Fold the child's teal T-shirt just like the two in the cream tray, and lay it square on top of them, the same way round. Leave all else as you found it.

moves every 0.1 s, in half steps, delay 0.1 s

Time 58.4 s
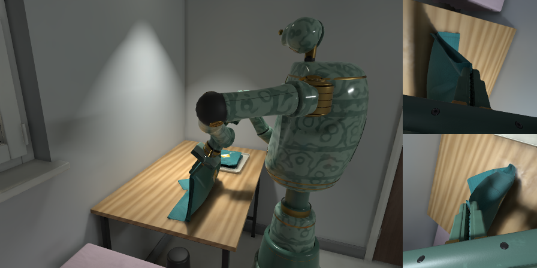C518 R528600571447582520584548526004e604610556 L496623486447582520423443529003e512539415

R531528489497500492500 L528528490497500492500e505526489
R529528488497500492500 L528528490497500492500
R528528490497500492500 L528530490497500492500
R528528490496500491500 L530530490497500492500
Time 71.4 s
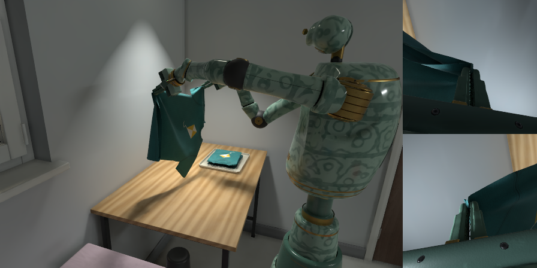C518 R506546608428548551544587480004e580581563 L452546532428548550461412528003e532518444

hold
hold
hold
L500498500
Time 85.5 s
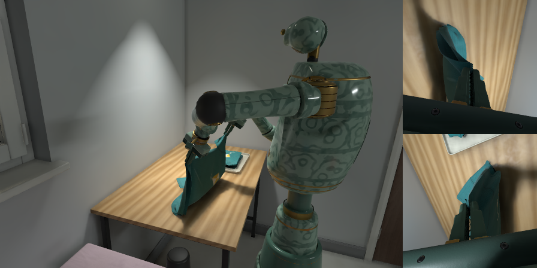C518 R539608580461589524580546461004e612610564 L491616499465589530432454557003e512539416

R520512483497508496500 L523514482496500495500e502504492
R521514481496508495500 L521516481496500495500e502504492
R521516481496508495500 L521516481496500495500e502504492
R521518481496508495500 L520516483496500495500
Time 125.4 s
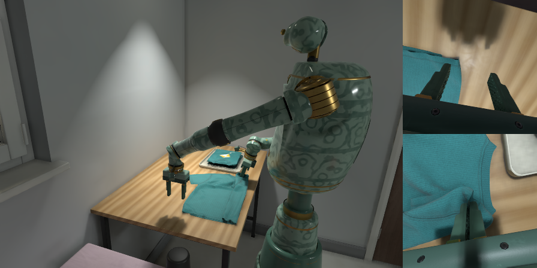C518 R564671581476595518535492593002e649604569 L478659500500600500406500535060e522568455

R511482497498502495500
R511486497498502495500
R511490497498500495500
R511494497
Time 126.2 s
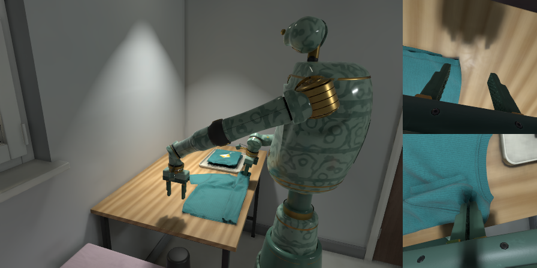C518 R569668579484598515535491593002e650602572 L478659500500600500406500535060e522568455

R510518498497502492500
R507518499496502494500
R504518500496500495500
R500516500e493508487
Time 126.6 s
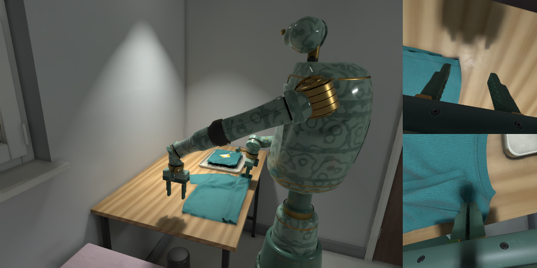C518 R571672579489599513535491593002e648603572 L478659500500600500406500535060e522568455

R500516500499500497500e493510478
R501514498499500497500e494510477
R500510500498500499500e495508479
R500506500498500499500e498506483
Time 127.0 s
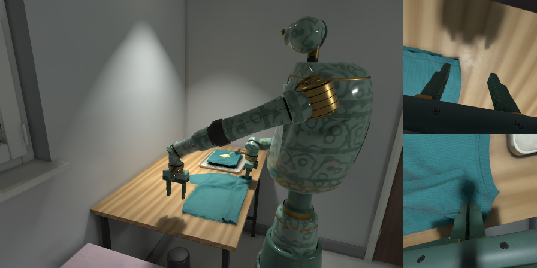C518 R571675579491599512535492593002e647604569 L478659500500600500406500535060e522568455

hold
R502502501
hold
R500500500
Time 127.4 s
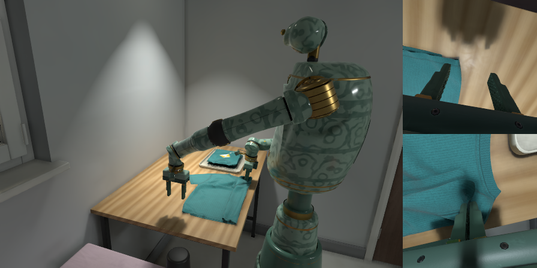C518 R571676579491599511535493593002e647605567 L478659500500600500406500535060e522568455

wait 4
R503500504500500500510e502500492
R504498509500500500519e502502487
R504496509e502502487
R502494505498500499503e499504488
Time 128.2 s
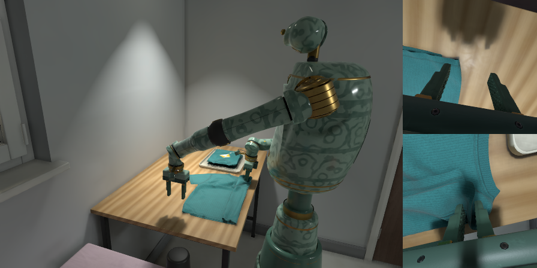C518 R571676580491599511535493593021e647605566 L478659500500600500406500535060e522568455

R499482502e497504487
R497470501497500496503e496504487
R497462501497500496500e493504487
R496462503496500498503e491504491
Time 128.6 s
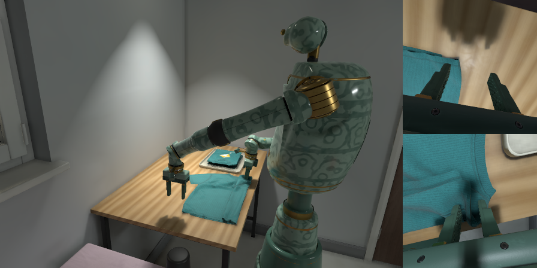C518 R571672581492599510535494594027e646606563 L478659500500600500406500535060e522568455

R495470502496500498500e489506495
R493482501496500495500e486506497
R490492502496500495500e479506498
R486496502496500495500e476508499
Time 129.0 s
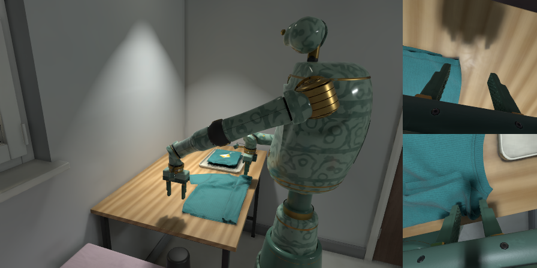C518 R570666581494600507535495594030e644607562 L478659500500600500406500535060e522568455

R479498501e470510498
R473498500497500496503e465510498
R469500500496502495500e457510491
R466500501495500497500e453510487
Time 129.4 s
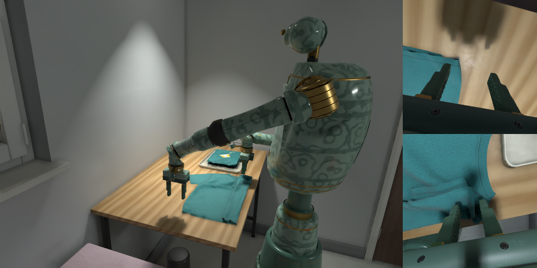C518 R567666581497600505534497594031e638609561 L478659500500600500406500535060e522568455

R468500501496500498500e456510489
R471500499496500498500e462508492
R478498500e470504493
R485498499498500499500e478502491
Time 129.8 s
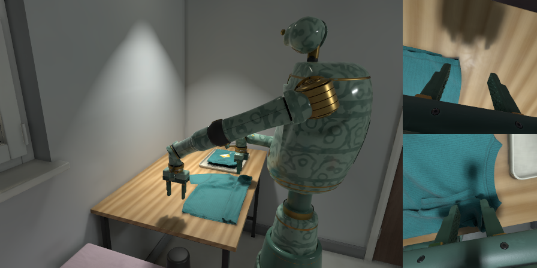C518 R560666582499600501535499594033e629611559 L478659500500600500406500535060e522568455

R491500500
hold
hold
hold
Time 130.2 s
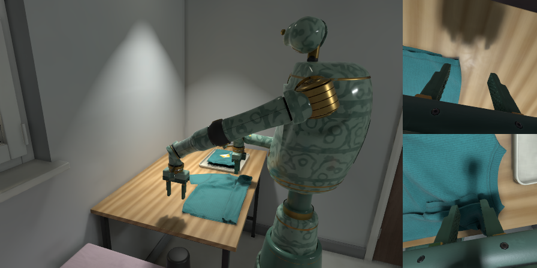C518 R557666581500600500535500594033e626611558 L478659500500600500406500535060e522568455

R502500501
R499504502
R497508505
R496510507
R498512508
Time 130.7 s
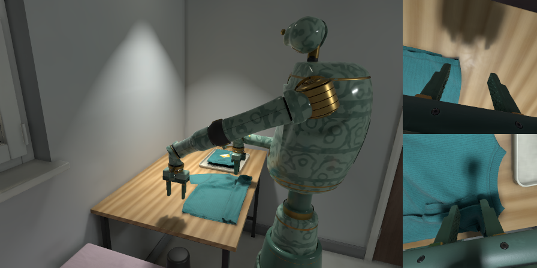C518 R556667582500600500535500594033e625611558 L478659500500600500406500535060e522568455

R499514506
R499516506
R500518504
R501518503
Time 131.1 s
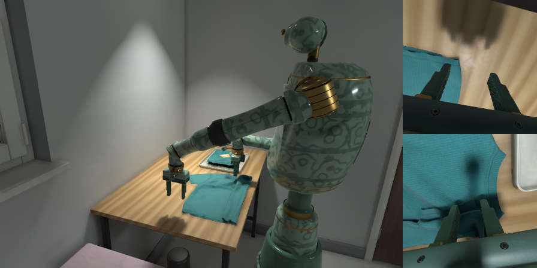C518 R556670583500600500535500594033e624611557 L478659500500600500406500535060e522568455

R503516499e492502480
R504516497e491502473
R506516496e492502476
R508516497
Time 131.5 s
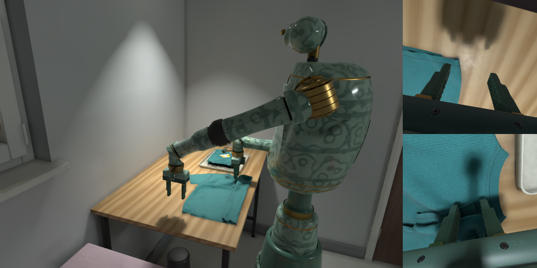C518 R556674583500600500535500594033e623612554 L478659500500600500406500535060e522568455

R511514497
R508514497
R504512497
R500508500
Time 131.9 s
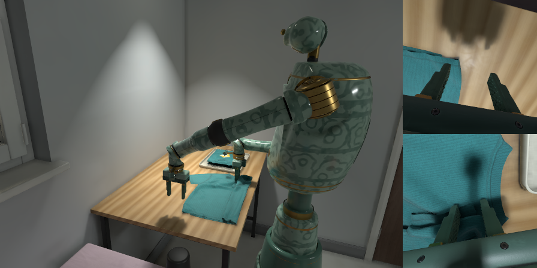C518 R558677583500600500535500594033e623612551 L478659500500600500406500535060e522568455

R500506500
hold
hold
hold
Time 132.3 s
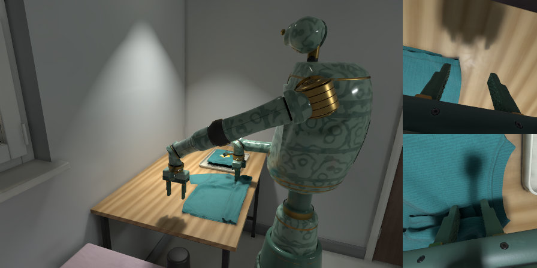C518 R558678583500600500535500594033e622612550 L478659500500600500406500535060e522568455

R502500501
R502502501
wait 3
R500502500
hold
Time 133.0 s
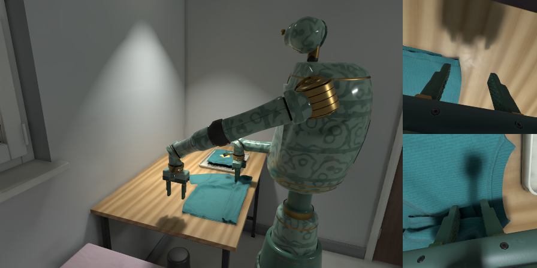C518 R558679583500600500535500594033e622612550 L478659500500600500406500535060e522568455

hold
hold
R500502500
R500504500
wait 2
R499502497500500500494
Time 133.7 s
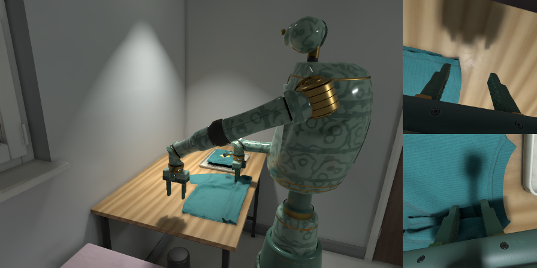C518 R558679583500600500535500594033e622612550 L478659500500600500406500535060e522568455

R500502496500500500490
R498502495
R498502495501500498495
R499502493
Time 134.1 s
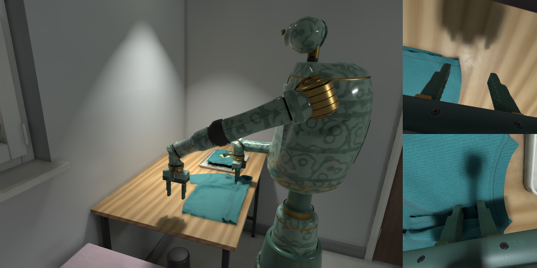C518 R558679582500600500535500594023e622612550 L478659500500600500406500535060e522568455

R500502496500500500495
R499502493
R498502495500500500496
R499502493
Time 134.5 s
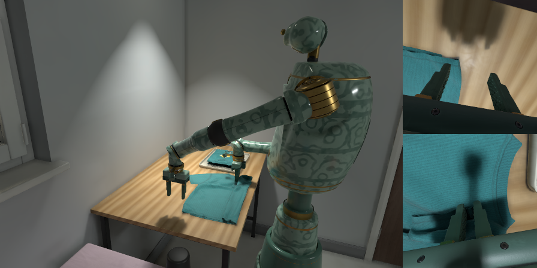C518 R557679582500600500535500594013e622612550 L478659500500600500406500535060e522568455

R498502495500500500497
R499502493
R498502495
R498502495
